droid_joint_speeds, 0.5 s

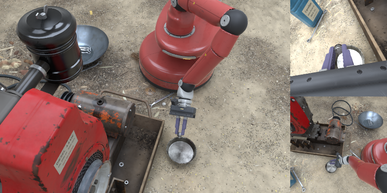R joints -45 69 -27 120 7 -54 -129, 590 144 184, 81 10 -57, -6 -96 -26, 18. Torso joints 85. Camera 1237 179 1249, -59 -19 -79, -30 95 0

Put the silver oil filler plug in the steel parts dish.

[-0.16, 0.51, -0.04, -0.39, 0.18, 0.08, -0.33, 1.00, 0.001]
